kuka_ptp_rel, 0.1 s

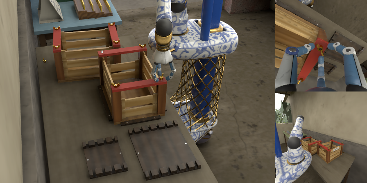R joints -52 45 20 70 -15 68 -15, 316 508 1011, 0 0 -100, 4 100 0, 42, tips 0 -29 147, 25 15 147, -25 15 146. Torso joints 579. Base. Camera 791 1823 1953, -21 -78 -59, -96 26 0

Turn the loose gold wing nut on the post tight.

PTP_REL {A1 -0.60, A2 -0.12, A3 0.32, A4 0.26, A5 -0.18, A6 -0.02, A7 -0.26}
GRIP(41.9)
